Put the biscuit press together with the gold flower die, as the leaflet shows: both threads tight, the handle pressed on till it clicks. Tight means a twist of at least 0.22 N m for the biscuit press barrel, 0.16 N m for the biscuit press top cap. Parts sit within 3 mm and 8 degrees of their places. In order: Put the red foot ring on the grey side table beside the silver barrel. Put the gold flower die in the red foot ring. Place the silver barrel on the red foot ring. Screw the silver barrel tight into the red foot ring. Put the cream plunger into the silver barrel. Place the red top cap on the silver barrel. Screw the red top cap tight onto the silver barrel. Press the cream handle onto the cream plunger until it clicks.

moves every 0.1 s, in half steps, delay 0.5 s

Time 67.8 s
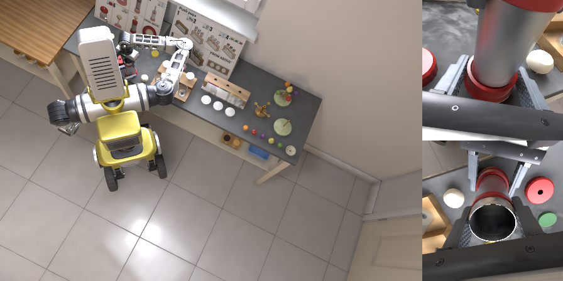C570 R441907493500600500418500557053e513853487 L442928494574538556561500420065e372910397

R500500500500618500500
R500500500500618500500
R500500500500618500500
R500500500500618500500
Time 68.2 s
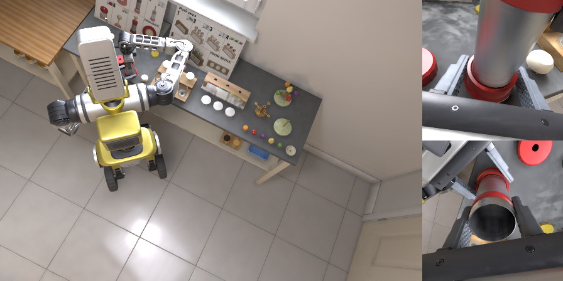C570 R441907493500600500491500600053e512856487 L442928494574538556561500420065e372910397

R500500500500618500500
R500500500500618500500
R500500500500618500500
R500500500500618500500
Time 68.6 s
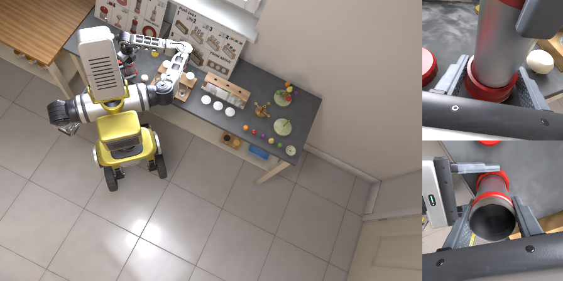C570 R441907493500600500577500563053e512860486 L442928494574538556561500420065e372910397

R500500500500618500500
R500500500500616500500
R500500500500600500500e496508498
R500500500500578500500
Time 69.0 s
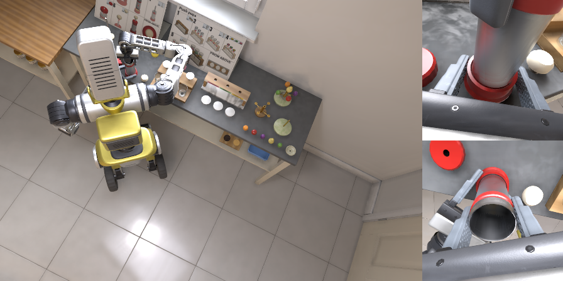C570 R441907493500600500598500482053e512863484 L442928494574538556561500420065e372910397

R500500502500550500500
R500500500500522500500
hold
hold
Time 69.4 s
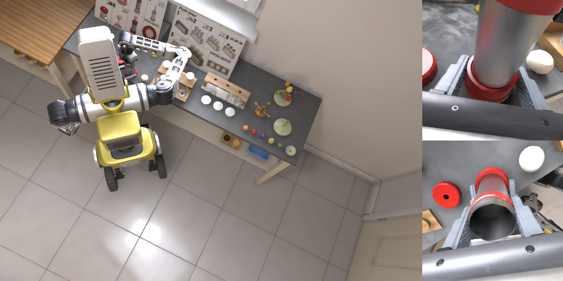C570 R441907492500600500559500420053e511866483 L443928494574538556560500420065e372910397

R498500500500502500514
hold
R500500500
hold
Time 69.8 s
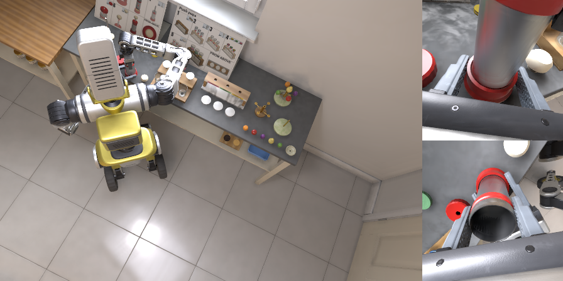C570 R441907493500600499528499404053e511867483 L442928494574538555560500420065e372910398

R500498500
R500486500
R500468500502500500506
R498440504502498500500e498454518
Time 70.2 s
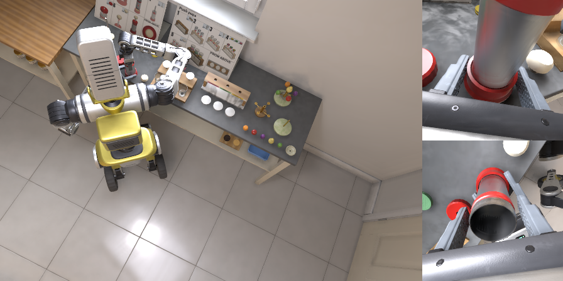C570 R441907493500600500527500404067e511867483 L442928494574538556561500420065e372910397

R493420511504490500493e497420528
R476424540514468503500e483424526
R459442568522444506494
R447458585526428503500
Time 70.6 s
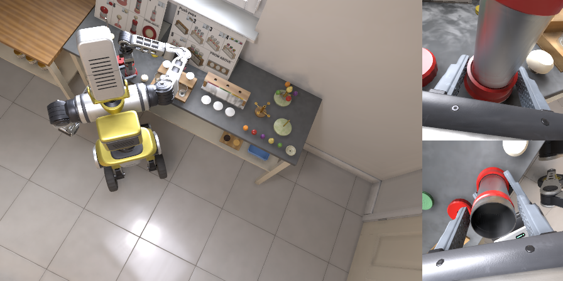C570 R441905493500600500526500404067e511867483 L442928494574538556561500421065e372910397

R445472591526422497495
R440482595527418493500
R440488599527418489495
R440492599528416485500
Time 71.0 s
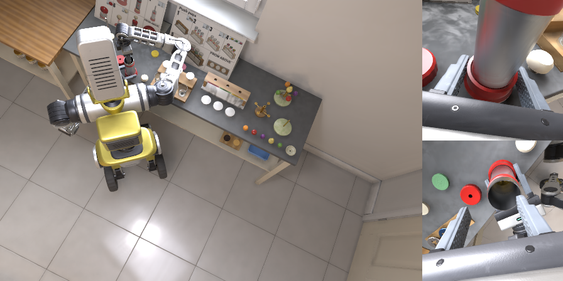C570 R436889500496600509547509412059e507852489 L442928494574538556561500420065e372910397

R440494599526416480496
R442496597526420478500
R447496589526428478500
R459496566520446482500
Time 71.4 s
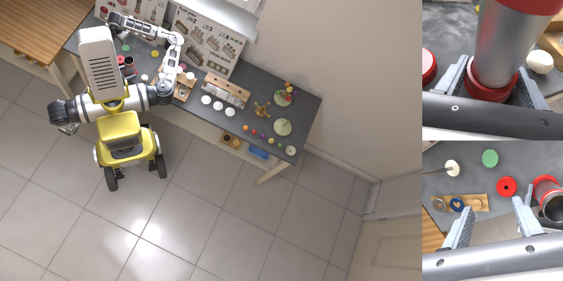C570 R423884520491597524588519456049e497846491 L442928494574538556561500420065e372910397

R474496542513466489500
R488500521509484495500
hold
hold
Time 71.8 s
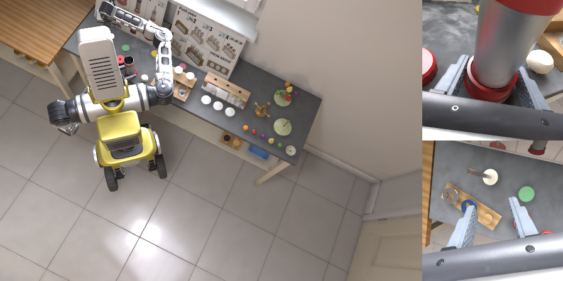C570 R411883540489593535599507515045e482841492 L442928494574538556561500420065e372910397

hold
hold
R500510504
R497522508
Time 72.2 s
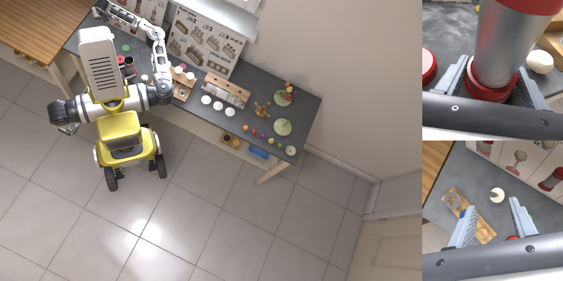C570 R407883546488591539595500531045e477840491 L442928494574538556561500420065e372910397

R495538514
R494550520500500500491
R494552520
R494542518500500502481
R497530514
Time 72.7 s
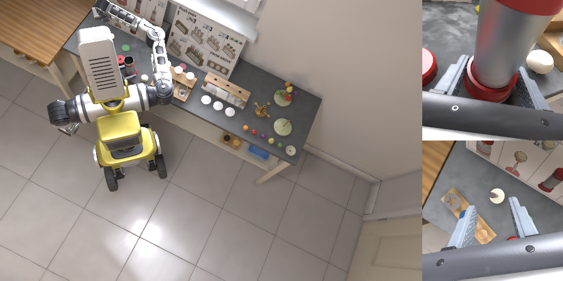C570 R407884546488591539595500530045e477841491 L442928494574538556561500420065e372910397

R497520510
hold
hold
R500500500
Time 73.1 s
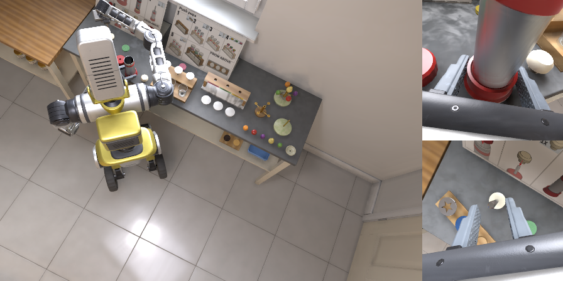C570 R406893550488591539595500530036e474844490 L442928494574538556561500420065e372910397

R500500500500500500479
hold
R500500500
hold
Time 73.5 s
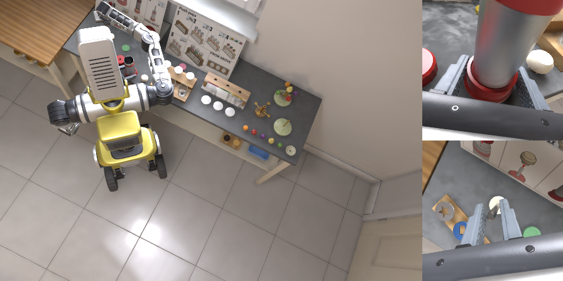C570 R405898552487591539595501530021e472847489 L442928494574538556561500420065e372910397

hold
hold
R500484500
R502466498
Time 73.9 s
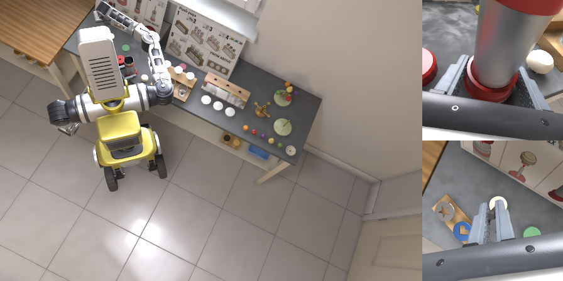C570 R405898552487591539595501530009e472847489 L442928494574538556561500420065e372910397

R511440495500496500500
R521422486500490500500
R537416468500486500500
R550422445500484500500
R553430427498484500500
R554438419498486498500
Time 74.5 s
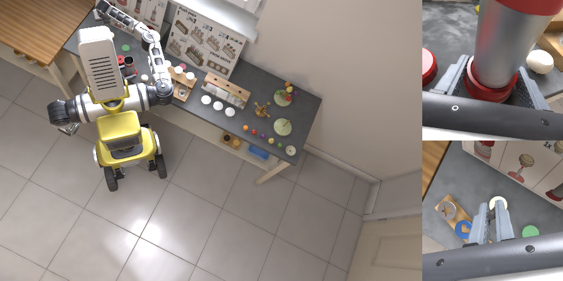C570 R406893551487591539595500531009e472845489 L442928494574538556561500420065e372910397

R551442413498488498500
R551446411498488500500
R551448409498488500500
R551452407498488500500
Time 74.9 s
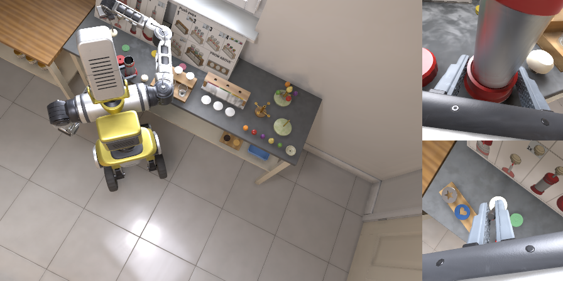C570 R414876543483591538591500540009e486838492 L442928494574538556561500420065e372910397

R548458402500490500500
R546466400500492500500
R540480401498494500500
R533496409498496500500e532486485
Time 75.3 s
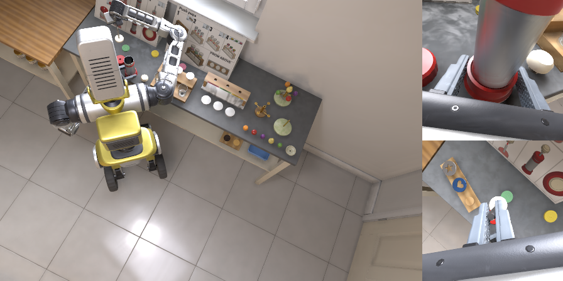C570 R427862522479591536587500550009e506833490 L442928494574538556561500421065e372910397

R520516442e521496490
R507526475
R501522494
hold
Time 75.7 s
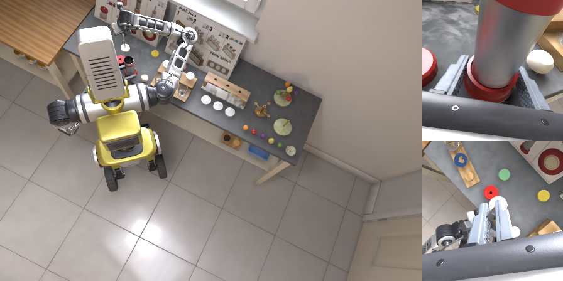C570 R436855504477591535584500555009e515831488 L442928494574538556561500421065e372910397

hold
hold
R498504500
R498510500
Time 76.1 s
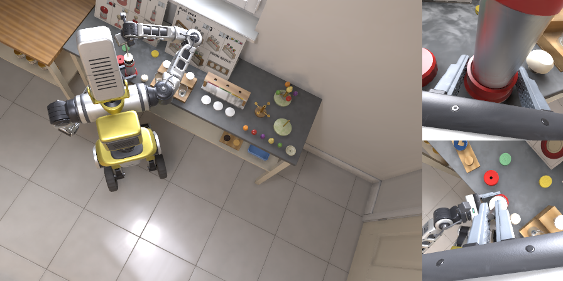C570 R440858494477591534583500556009e520831486 L442928494574538556561500420065e372910397

R498512500
R498510500
R500510500
R500510500
R500510500
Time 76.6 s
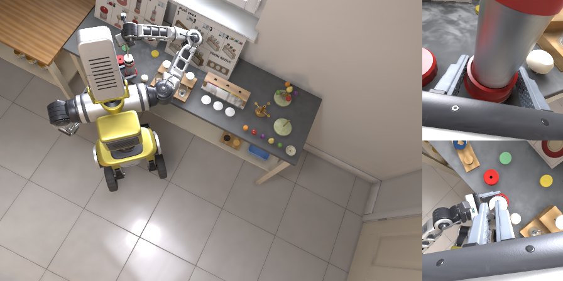C570 R440859494477591534583500556009e520832486 L442928494574538556561500420065e372910397

R500508500
R500506500
hold
hold
